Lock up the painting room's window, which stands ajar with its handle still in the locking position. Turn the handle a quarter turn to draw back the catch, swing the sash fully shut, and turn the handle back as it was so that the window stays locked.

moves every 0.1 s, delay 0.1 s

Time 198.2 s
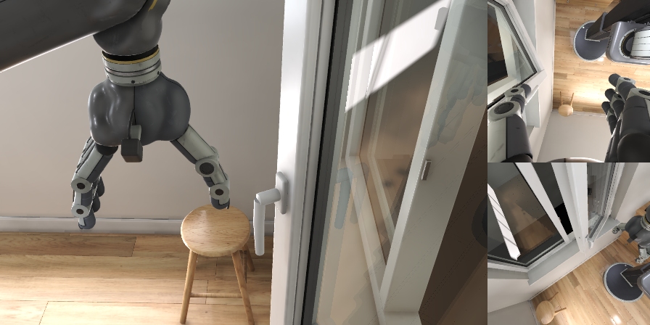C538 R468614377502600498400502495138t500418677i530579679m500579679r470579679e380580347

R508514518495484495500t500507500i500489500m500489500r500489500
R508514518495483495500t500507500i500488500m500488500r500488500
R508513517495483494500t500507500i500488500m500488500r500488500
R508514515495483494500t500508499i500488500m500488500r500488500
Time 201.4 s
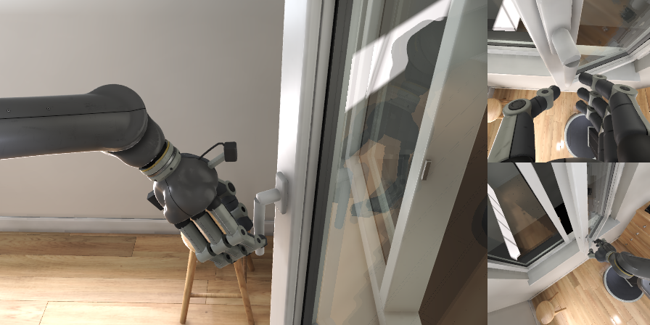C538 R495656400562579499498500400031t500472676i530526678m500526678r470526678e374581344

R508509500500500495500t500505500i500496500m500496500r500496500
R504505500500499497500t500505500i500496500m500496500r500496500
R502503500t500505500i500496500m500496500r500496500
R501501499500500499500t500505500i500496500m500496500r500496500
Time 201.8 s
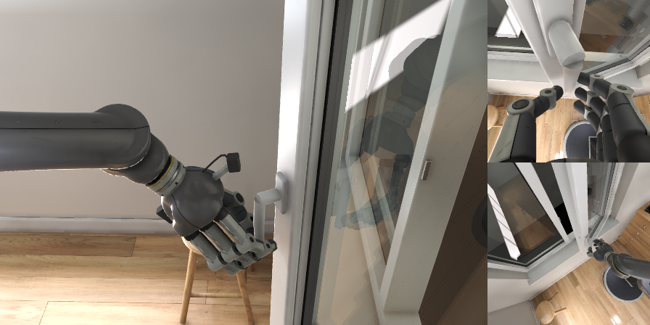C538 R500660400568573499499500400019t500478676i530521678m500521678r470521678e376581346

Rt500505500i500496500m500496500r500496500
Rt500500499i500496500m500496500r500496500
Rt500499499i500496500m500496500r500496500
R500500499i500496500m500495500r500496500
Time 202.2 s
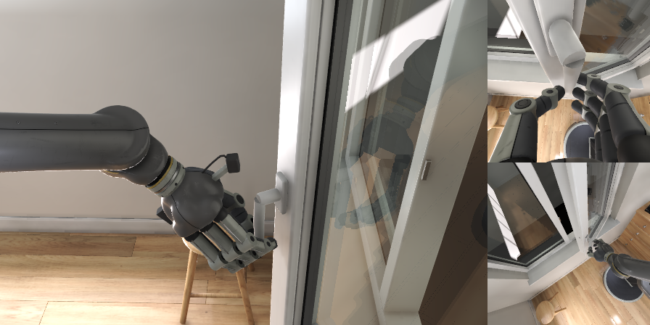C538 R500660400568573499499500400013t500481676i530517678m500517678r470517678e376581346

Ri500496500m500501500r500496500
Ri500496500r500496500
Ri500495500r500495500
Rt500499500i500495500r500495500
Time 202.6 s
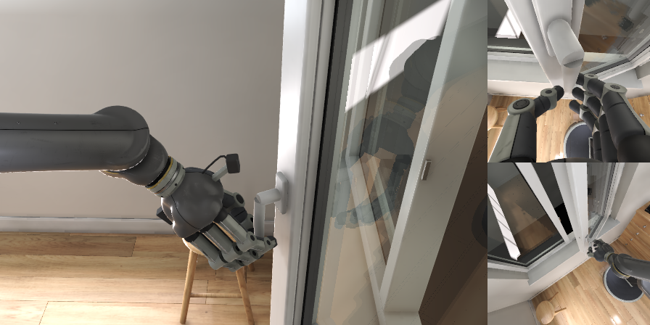C538 R500660400568573499499500400014t500479676i530512678m500516678r470512678e376581346

Ri500499500r500499500
Rt500511496i500496498m500494498r500496498
Rt500523490i500491495m500488495r500491495
Rt500529485i500486493m500484493r500486493
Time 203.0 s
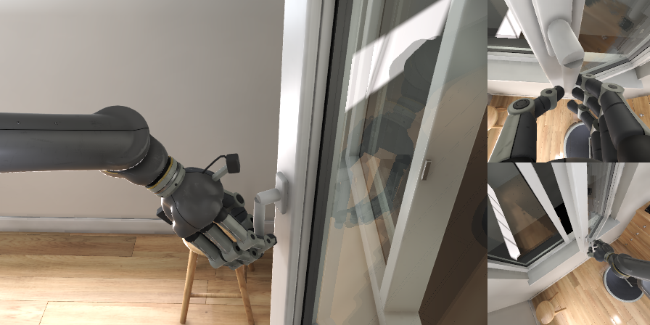C538 R500660400568573499499500400010t500481675i530507677m500515677r470507677e376581346

R501499497499500500500t500526487m500484494
R504499490498500499500m500482494r500494498
R507499484495501498500i500489495m500482493
R510497476491501496500
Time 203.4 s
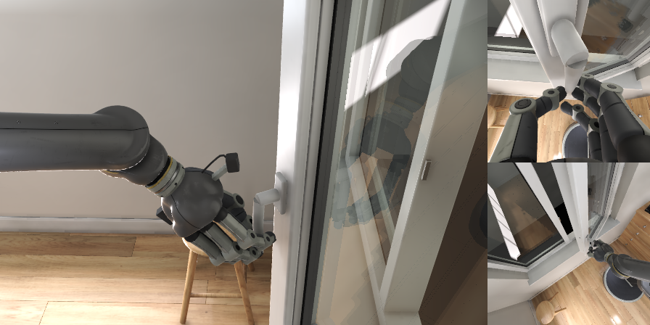C538 R499661400569573498500498400008t500484674i530505676m500515677r470495671e376581346

R514496469488501494500t500526487m500485494
R515494467486502493500
R514492470484503492500
R512491474483503492500t500528486
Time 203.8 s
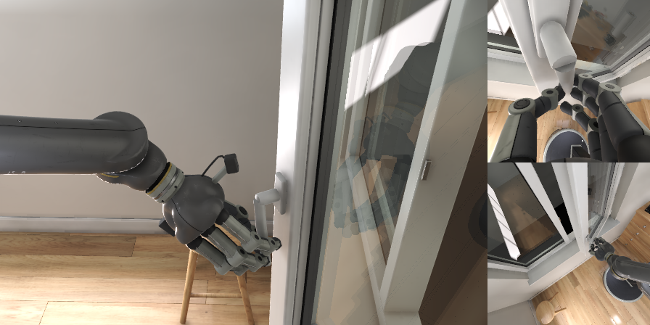C538 R502660394573567488500482402008t500482674i530502675m500513677r470495671e376581347

R511489477483502492500
R511488477484502491500
R510487479484502491500
R509486481484502491500
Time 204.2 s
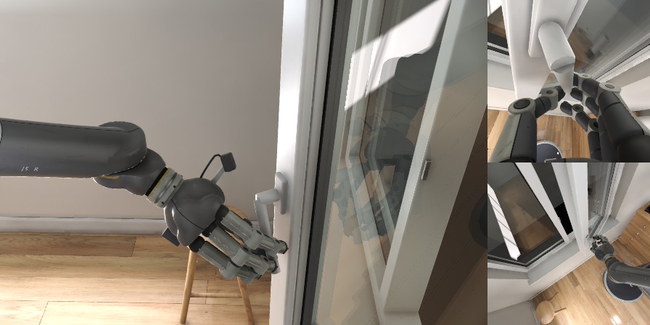C538 R505657388581552471497455411008t500481674i530501675m500513677r470495671e380581349

R509485482484502490500
R508483482483502490500
R507482483483502491500
R507482485484502490500
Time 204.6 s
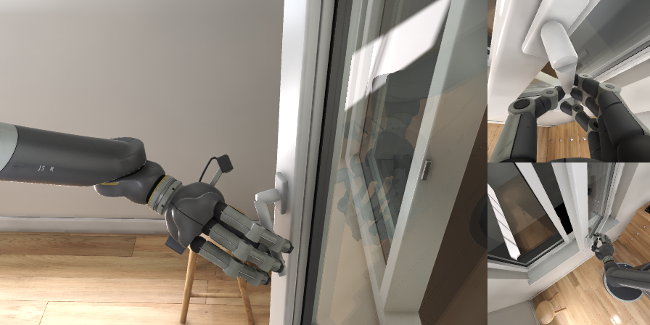C538 R506654384585536461492437423008t500481674i530502675m500513677r470495671e385581351

R506481486484502490500
R505480487484501490500
R505480489483501490500
R504479490483501490500
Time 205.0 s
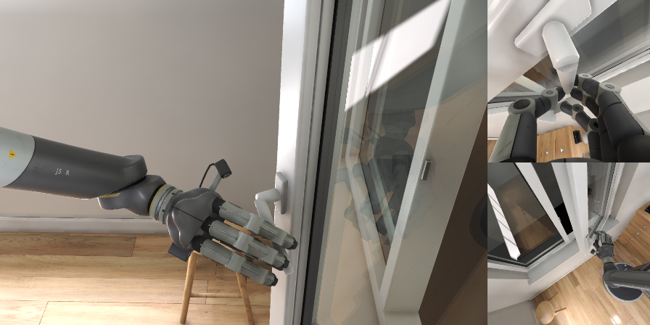C538 R508648381588514454483420443008t500481674i530502675m500513677r470495671e391581353

R503479492484501490500
R503480493486501490500
R502481495489500491500
R502478495491500493500
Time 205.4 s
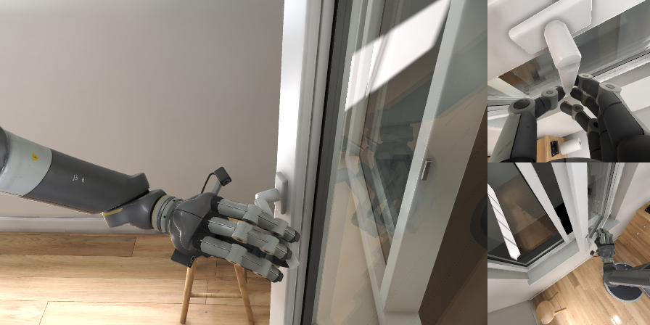C538 R509644379588496453475412461008t500481674i530502675m500513677r470495671e398582355

R502479496494500494500
R501485497497500496500
hold
hold
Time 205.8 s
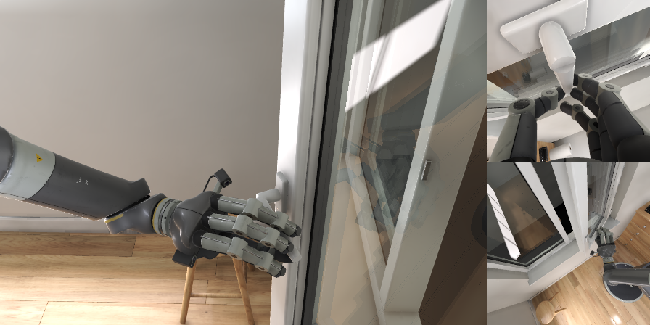C538 R509640378588488454471409470008t500481674i530501675m500513677r470495671e399582356

R500486498496500495500e509503499
R501482498491500493500e512503501
R501483498490500493500e509503503
R501484499491500493500
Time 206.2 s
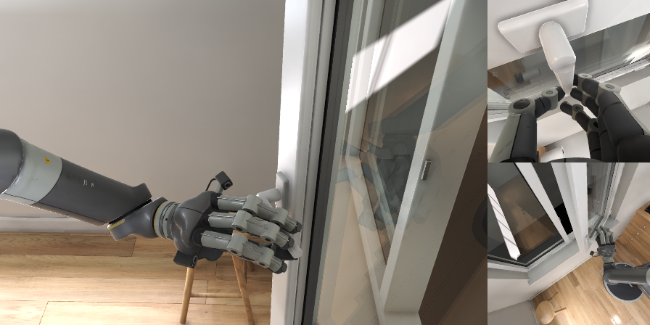C538 R510638378587480455467408479008t500481674i530501675m500513677r470495671e402582356

R505486501495501495500
R511487505499503496500
R521490509500506496500
R530493513500508497500
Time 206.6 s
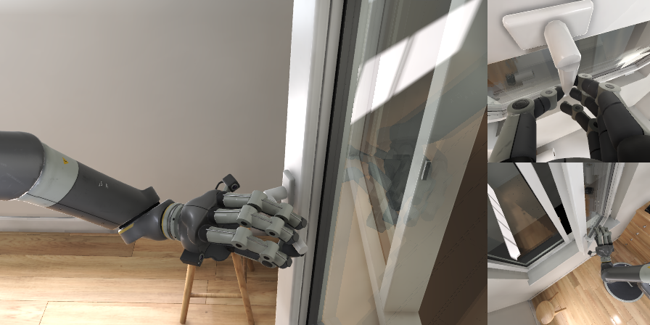C538 R512637380585474453464408486008t500480675i530501675m500511676r470495671e408584358

R538495515500510497500e540520528
R543496515500512498500e536524538
R545496513500512498500e529527542
R544496511499511498500e524529542
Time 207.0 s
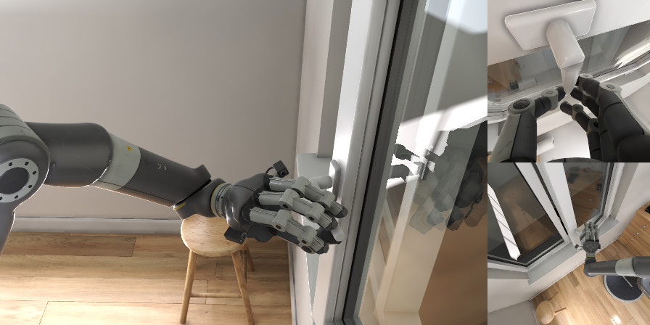C538 R529638387575473439461408492008t500482674i530503675m500513677r470495671e424592370

R539498508499510499500e521529538
R534497505500509499500e519527529
R526497503500507500500t500525488i500490495m500484494e518522519
R520497501499505500500e515517511
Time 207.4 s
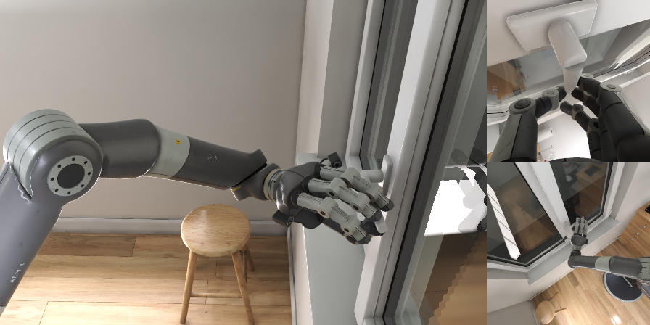C538 R545638391563473428459409499008t500484674i530504676m500515677r470495671e434605386

R514497500
R510497499500501500500
R507497498
R505497498
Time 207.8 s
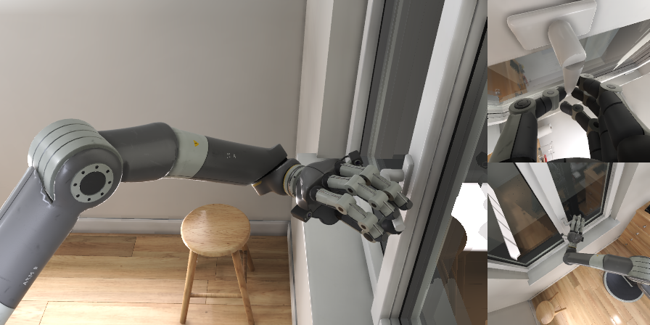C538 R551638392560473425459409501008t500484674i530504676m500515677r470495671e439611390

hold
hold
R504505498500499500500
R505514498502500500500
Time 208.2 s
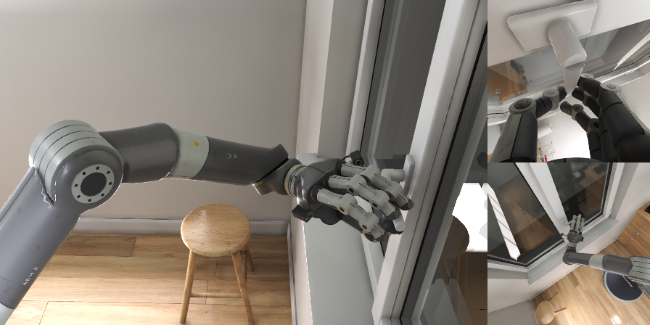C538 R551638392560473425459409500008t500484673i530504676m500516677r470495671e440612390

R505522500506500500500t500523489i500487494m500480493
R504530502510500501500i500483492m500475491
R504536504514500502500t500515492i500481492m500474491r500499500
R505538507517500503500i500478490m500471490
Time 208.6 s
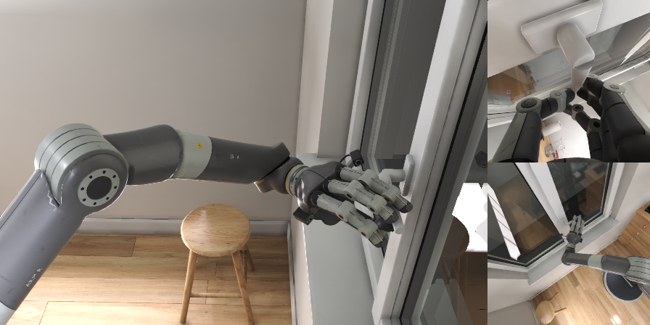C538 R551644393559480422456411490002t500500667i530515680m500525680r470495671e442614391

R505534510518499503500t500508496
R505530511519499503500i500474489r500499500e510504491
R505529513519499503500
R506528516519499503500
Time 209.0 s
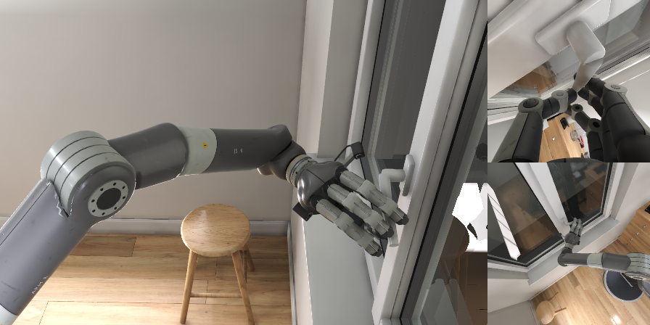C538 R551650396559499419455416468001t500503666i530518681m500527681r470494671e445615389

R506527518519498503500
R506526520518498503500
R506524522518498503500
R506524526518497503500
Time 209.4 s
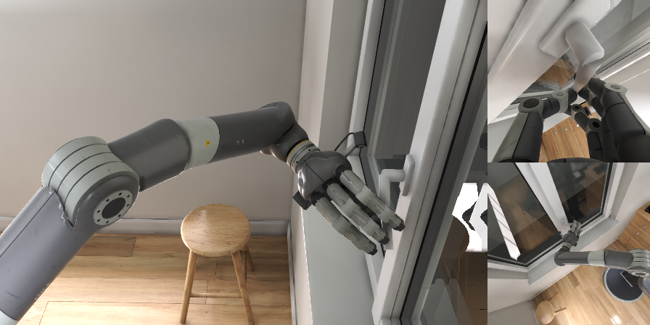C538 R552655400559521422454430446001t500503666i530518681m500528681r470493671e447615386

R505521527518497503500
R505519529519496502500
R505517531518496502500e507501489
R505515532518496502500
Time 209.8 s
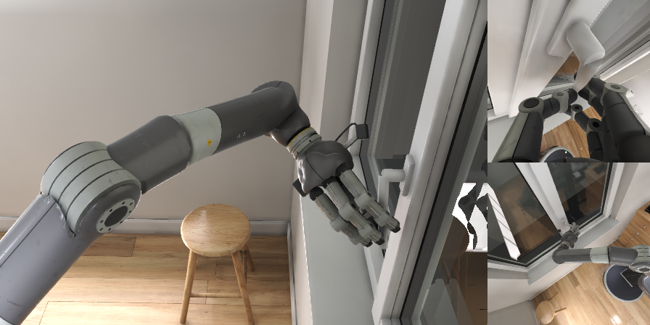C538 R552659407560544433453451426001t500503666i530518681m500528681r470493671e448614381

R506512534518496502500
R505510535518496501500
R505507535518495501500
R505504535517495501500
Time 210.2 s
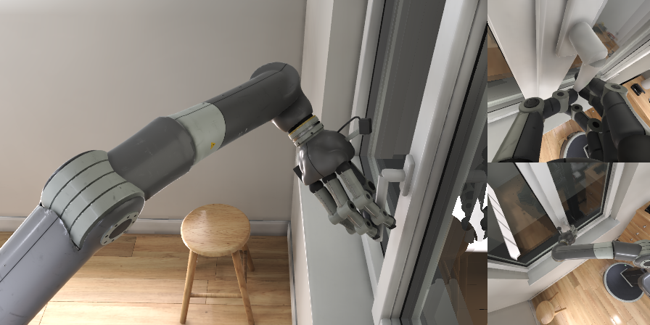C538 R552660415560561448453475416001t500504666i530519682m500529681r470493671e450613376

R505502534516495500500
R505500533514495499500
R505499528510495499500
R504499525507495500500
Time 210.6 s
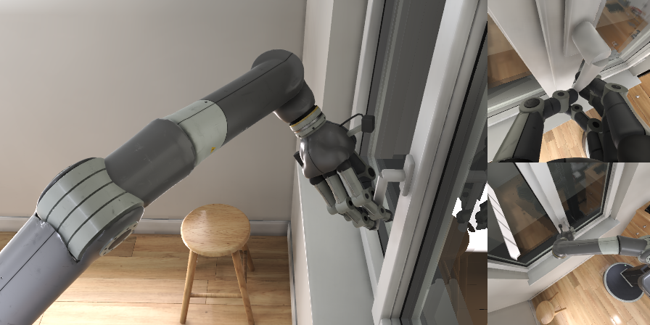C538 R552660421560572464453496412002t500505665i530521682m500530681r470493671e451611370

R504500525
Rt500502499
hold
hold
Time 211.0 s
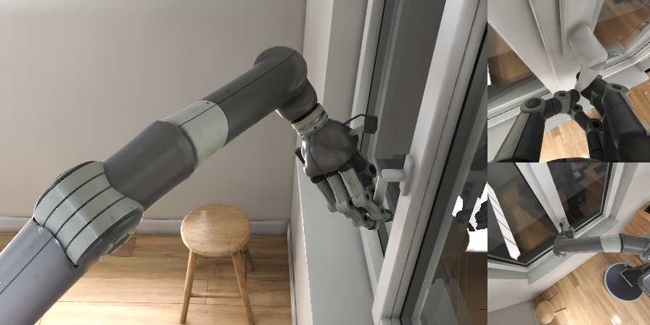C538 R553659421559574468452501412002t500508664i530522682m500533682r470493671e451611368

R503503516i500476491m500475493e501500497
R502502509i500491498m500490498e500497492
R501501505t500499500i500501500m500501500r500501500
R500500502t500498500i500502500m500502500r500502500
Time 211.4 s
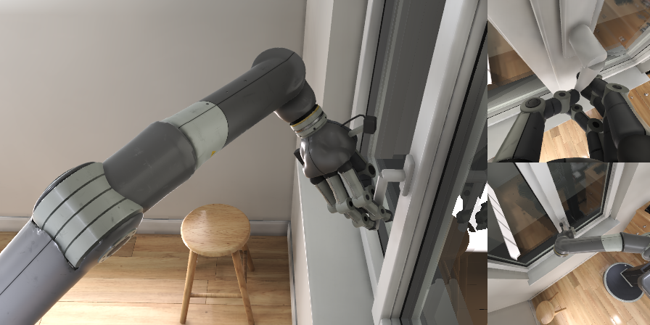C538 R552659421560574469454500411003t500507664i530524683m500534682r470493671e451610365

R499500501t500496500i500502499m500502500r500504500
R498500500t500495501i500502499m500503500r500505501
R497501500t500479507i500505496m500504497r500520504
R495501500500499500500t500467509i500513495m500509496r500528505
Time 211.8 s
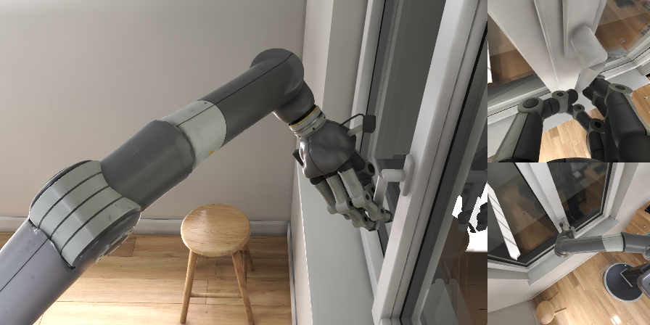C538 R552659421561573470456500410011t500503665i530528682m500538682r470498672e450608363

R490500501t500465509i500513497m500511497r500532505
R483498502t500472506i500508499m500505499r500524503
R474494505t500482503m500499499r500516501
R466490507m500494499
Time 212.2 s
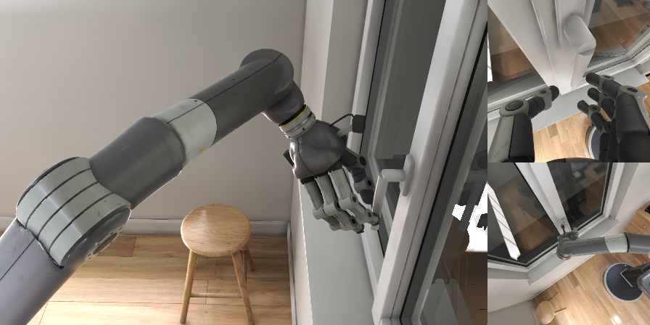C538 R547658421562573471457500410056t500467675i530539678m500546679r470532678e447606361

R460487507i500499500m500493500e480484495
R457487506t500497500m500495500r500502500e479484495
R462488505e480485497
R467490505e482488499
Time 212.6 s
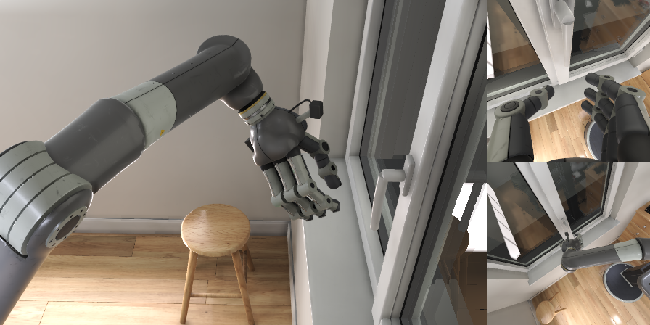C538 R531654424562573471457500410056t500461676i530539678m500540678r470538678e438598359

R477493504e487492500
R485496502e492496500
R493498501e497498500
hold
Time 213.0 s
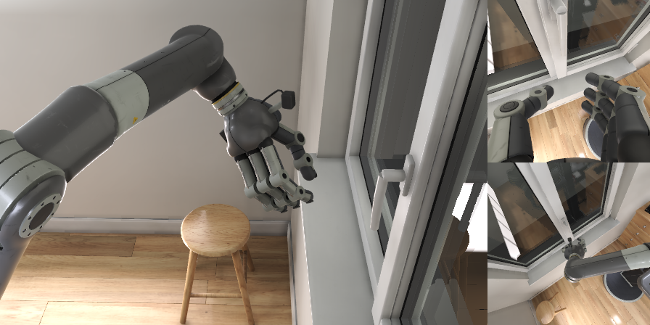C538 R520650425562573471457500410056t500460676i530539678m500539678r470538678e432594358

hold
hold
hold
hold
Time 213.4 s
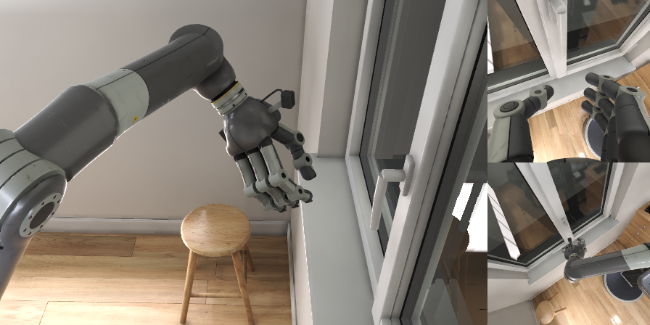C538 R520650426561573471457500410056t500460676i530539678m500539678r470538678e432594358

hold
hold
hold
hold
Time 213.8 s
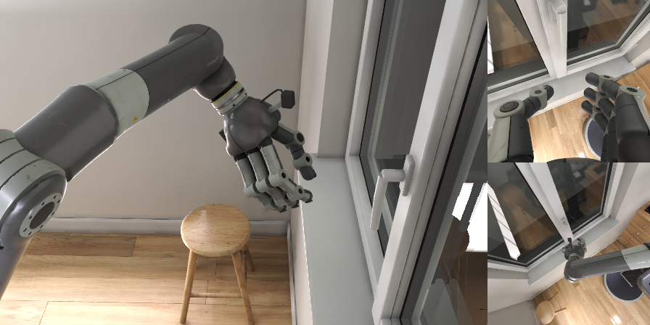C538 R520650426561573471457500410056t500460676i530539678m500539678r470538678e432594358

hold
hold
hold
hold
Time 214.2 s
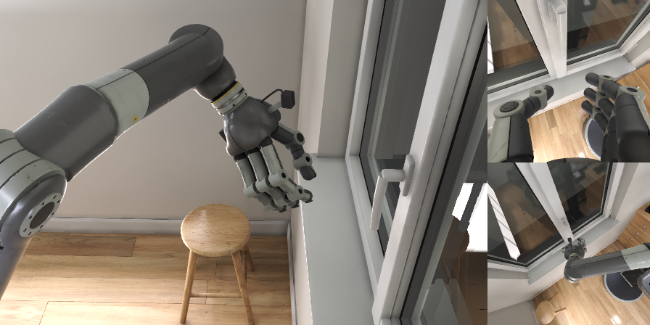C538 R520650426561573471457500410056t500460676i530539678m500539678r470538678e432594358

done
